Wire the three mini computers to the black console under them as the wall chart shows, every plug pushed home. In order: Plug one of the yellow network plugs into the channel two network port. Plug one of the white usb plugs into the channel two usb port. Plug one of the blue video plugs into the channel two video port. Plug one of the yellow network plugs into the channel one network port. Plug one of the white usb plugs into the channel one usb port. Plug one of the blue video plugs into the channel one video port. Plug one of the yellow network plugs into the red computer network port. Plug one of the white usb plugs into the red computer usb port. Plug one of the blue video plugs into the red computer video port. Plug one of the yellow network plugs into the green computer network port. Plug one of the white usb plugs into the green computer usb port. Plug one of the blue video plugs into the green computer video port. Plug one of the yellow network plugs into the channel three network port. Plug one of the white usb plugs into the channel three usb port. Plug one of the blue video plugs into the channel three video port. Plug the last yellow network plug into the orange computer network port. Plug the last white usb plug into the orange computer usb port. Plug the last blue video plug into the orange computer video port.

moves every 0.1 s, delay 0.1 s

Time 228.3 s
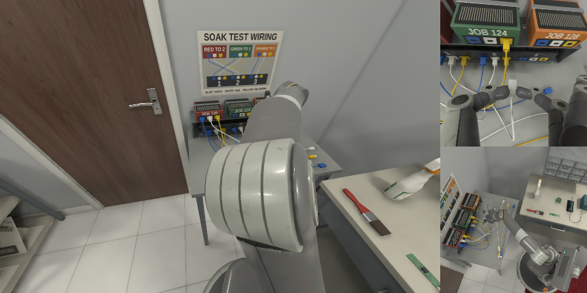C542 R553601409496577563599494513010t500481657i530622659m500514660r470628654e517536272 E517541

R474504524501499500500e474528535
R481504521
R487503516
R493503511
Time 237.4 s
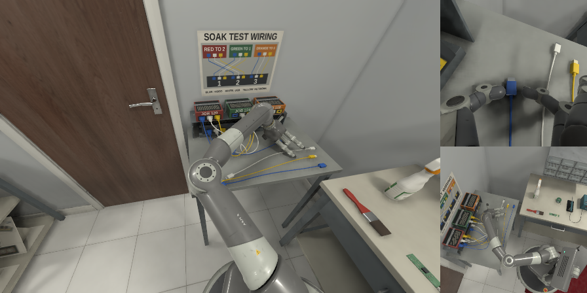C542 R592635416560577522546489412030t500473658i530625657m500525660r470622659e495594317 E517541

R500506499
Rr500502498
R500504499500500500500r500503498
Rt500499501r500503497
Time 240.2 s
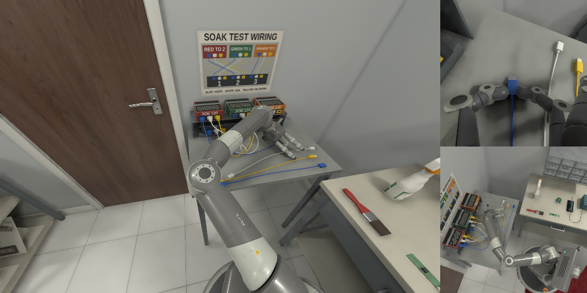C542 R591636416561576523546490412014t500478657i530626656m500516659r470626655e495595317 E517541

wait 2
R502501499
R501498498
R500489497500498500500
R499479495500495500500
R496470490501491500500
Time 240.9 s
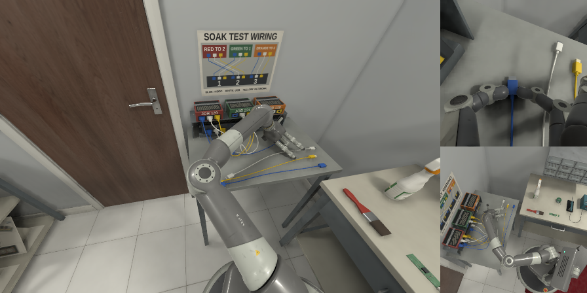C542 R591634415560576523547489412014t500479657i530626655m500516659r470624656e494593316 E517541

R492466485501488500500e491479482
R487464480501486501500e489477477
R485467476500485501500e488474471
R482470473500485500500
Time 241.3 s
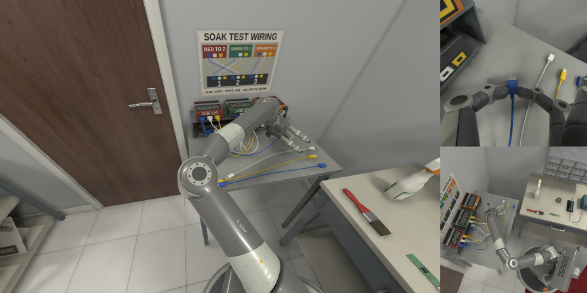C542 R587620410555576534562490422014t500479657i530626655m500516659r470624656e491580306 E517541

R478472472501485501500
R474475473501485501500
R472478475500485501500
R467481481499485501500
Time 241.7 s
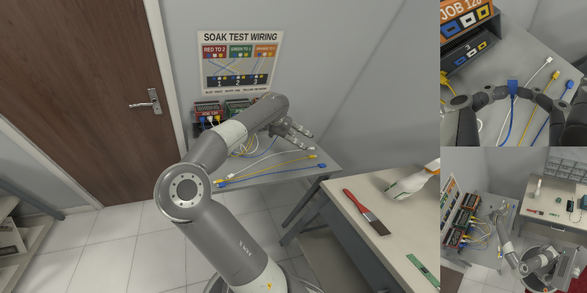C542 R577608399544576547579492439014t500479657i530626655m500516659r470624656e487563286 E517541

R464483487500486501500
R461487496500486501500
R460491504500485501500
R461495513500484501500
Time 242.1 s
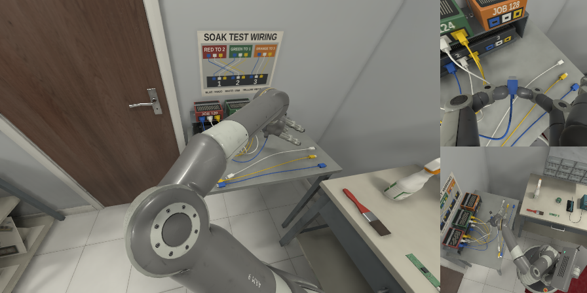C542 R558600394530577557592493461014t500479657i530626655m500516659r470624656e488553267 E517541

R462497519500484501500
R465500524500485501500
R468502527500485501500
R472503529501485501500
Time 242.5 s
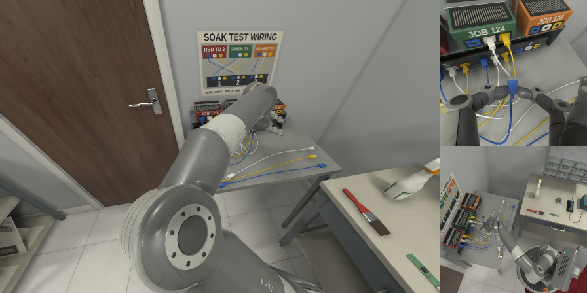C542 R543600403517577561598493482014t500479657i530626655m500516659r470624656e492549267 E517541

R476505530501486502500
R481506527501487502500
R486505524501489501500
R491504518501492501500
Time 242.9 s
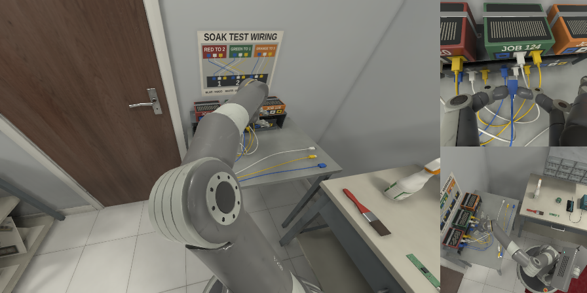C542 R531602416503578563600494503014t500479657i530626655m500516659r470624656e500546275 E517541

R495504513501494501500
R498502508501496501500
R500501503
hold
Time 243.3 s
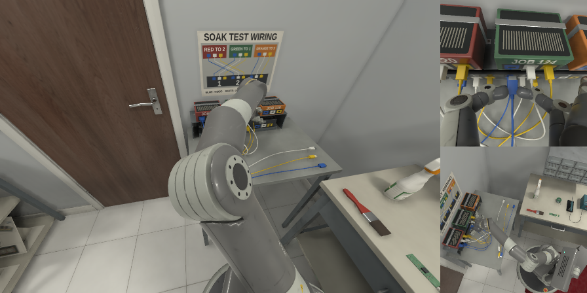C542 R528604423496578563599495513014t500479657i530626655m500516659r470624656e504546281 E517541

R501499499
hold
R501499498
hold
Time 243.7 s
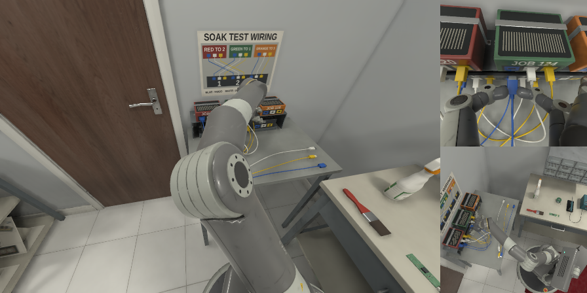C542 R528604424495577563599495513014t500479657i530626655m500516659r470624656e504546282 E517541

R500499500
R500499503500499500500
R499499506
R499499508501499500500
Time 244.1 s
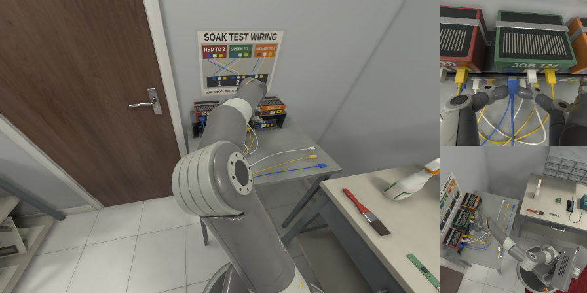C542 R528604425495578563599495514014t500479657i530626655m500516659r470624656e504547283 E517541

R498499507
R500499505
R499499503
hold
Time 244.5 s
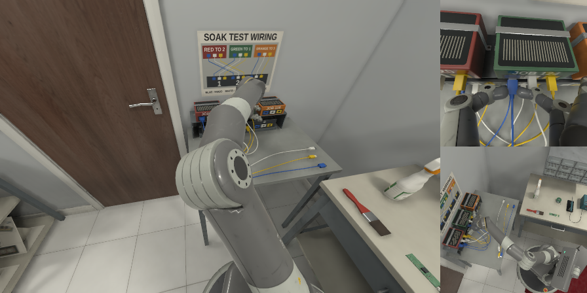C542 R527604429495577563599495514014t500479657i530626655m500516659r470624656e505548286 E517541

R500499501
hold
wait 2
R500500501
R500500503
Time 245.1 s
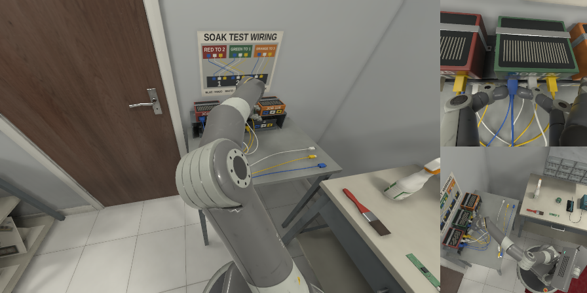C542 R527604429495577563599495514014t500479657i530626655m500516659r470624656e505548286 E517541

R500501505
R499502507
R499502507
R499502506
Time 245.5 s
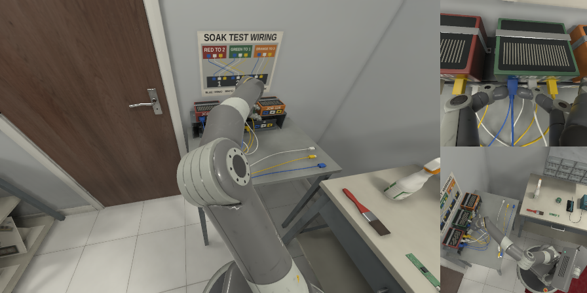C542 R526604431495577563599495514014t500479657i530626655m500516659r470624656e505549288 E517541

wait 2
R500502504t500509495m500485492r500501500
R500501503t500500499m500499500r500501500
R500501501t500498500m500501500r500499501
R500500499t500497500m500503500
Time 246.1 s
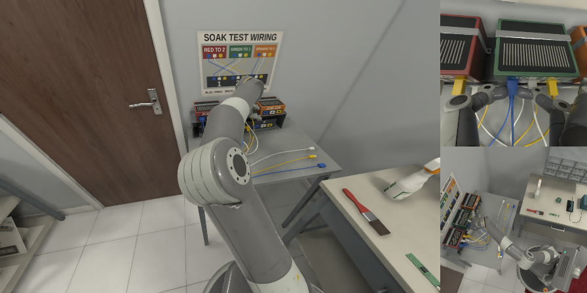C542 R526604431495577563599495515014t500478657i530626655m500516659r470626655e505549288 E517541

R501500497t500496501m500504501r500499500
Rt500496500m500504501
R501500497t500498500m500504501e491516515
Rm500504501e491517515
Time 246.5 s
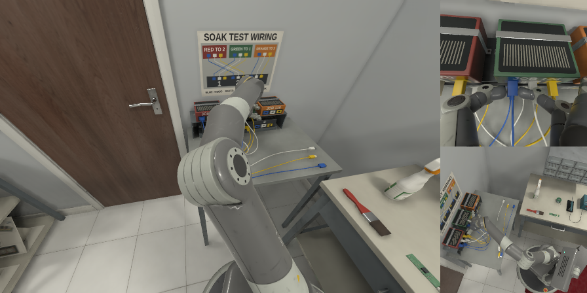C542 R526604431495577563599495515020t500474657i530626655m500518659r470624656e505549288 E517541

hold
Rm500503501
hold
R502498497t500501500
R503495496
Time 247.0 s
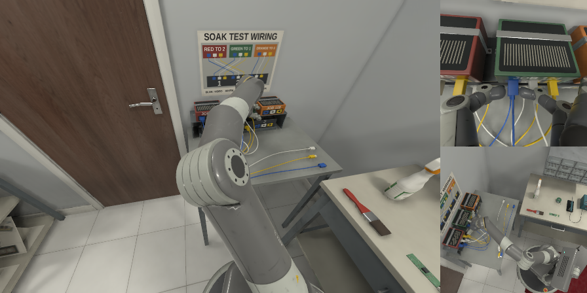C542 R526603431495577563599495515024t500474657i530626655m500520659r470624657e504550288 E517541

R504490493500501501500m500503501
R505486490500503500500
R510485485501507500500t500500501i500499501m500501500r500501500
R517487480501510500500r500500501
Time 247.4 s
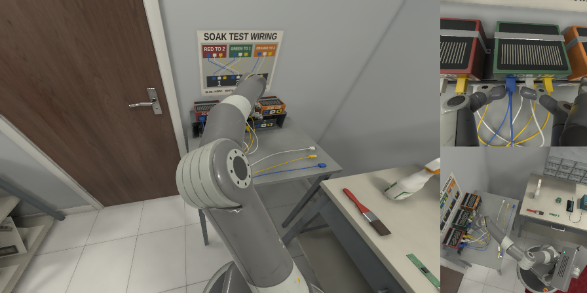C542 R528600428496577563599495512026t500474657i530626655m500523660r470624657e504548286 E517541

R524491477500513499500r500500501
R530496477500516499500i500499501
R532501478500518499500
R535503479500518499500e474527513
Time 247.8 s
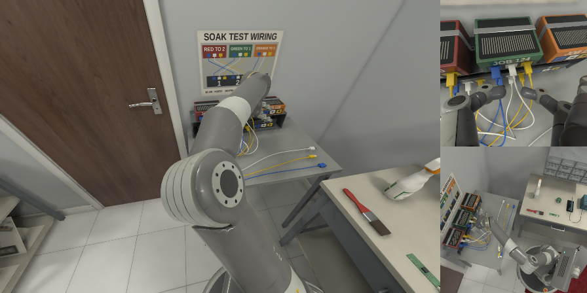C542 R538597420508577563600495493026t500474658i530625656m500523660r470625657e500548279 E517541

R536505480500517498500
R536507482499517498500
R536508482499518499500
R536509483500518499500
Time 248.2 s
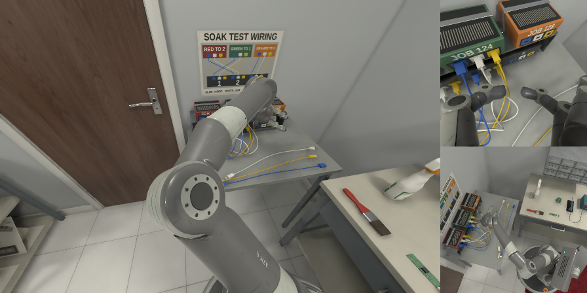C542 R553599411526577558594494467026t500474658i530625657m500523660r470625657e493554280 E517541

R535509483500517499500
R536510483499517499500
R536510483499517499500
R535511484500517499500
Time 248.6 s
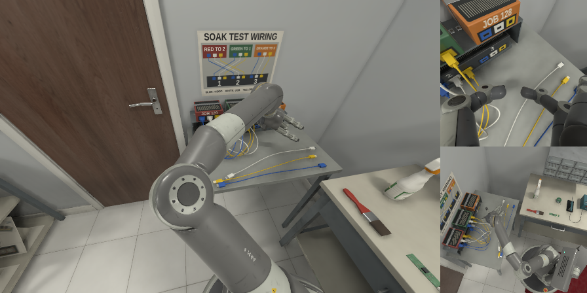C542 R569603404541577549582493443026t500474658i530625657m500523660r470625657e488562285 E517541

R535511485500517499500
R535512485499517499500
R535513485499517499500
R535513485500517499500
